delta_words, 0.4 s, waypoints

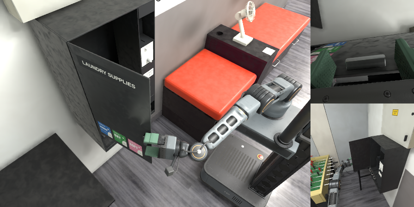R -26 743 412, -99 0 17, -1 -100 -3, 94. Camera 1898, 0 77 64, 100 0 0

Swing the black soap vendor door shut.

R right 10 away 11 tipnear 1 cw 6 tipleft 1
